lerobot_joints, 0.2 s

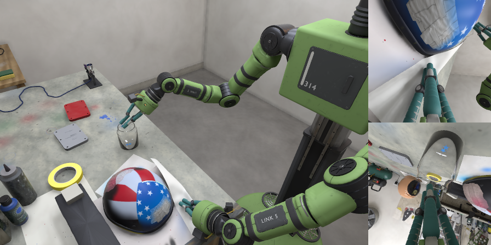R joints 6 25 24 101 -154 65 -64, 545 -485 124, 76 -18 -62, -40 62 -68, 11. L joints 72 1 -137 46 35 38 148, 530 -122 18, 6 -88 -47, 16 -46 87, 3. Torso joints 791. Camera 801 228 708, -48 -62 -62, -80 60 1
{"right_j1.pos": 6.4, "right_j2.pos": 25.2, "right_j3.pos": 24.1, "right_j4.pos": 101.4, "right_j5.pos": -153.5, "right_j6.pos": 65.0, "right_j7.pos": -64.2, "right_grip.pos": 11, "left_j1.pos": 72.3, "left_j2.pos": 1.0, "left_j3.pos": -136.8, "left_j4.pos": 46.2, "left_j5.pos": 34.9, "left_j6.pos": 37.7, "left_j7.pos": 148.2, "left_grip.pos": 3, "t1.pos": 790.8}

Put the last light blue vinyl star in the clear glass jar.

{"right_j1.pos": 13.9, "right_j2.pos": 29.9, "right_j3.pos": 20.4, "right_j4.pos": 96.4, "right_j5.pos": -152.9, "right_j6.pos": 76.4, "right_j7.pos": -62.0, "right_grip.pos": 11, "left_j1.pos": 72.2, "left_j2.pos": 0.8, "left_j3.pos": -136.9, "left_j4.pos": 45.8, "left_j5.pos": 34.9, "left_j6.pos": 37.9, "left_j7.pos": 148.4, "left_grip.pos": 7, "t1.pos": 790.8}
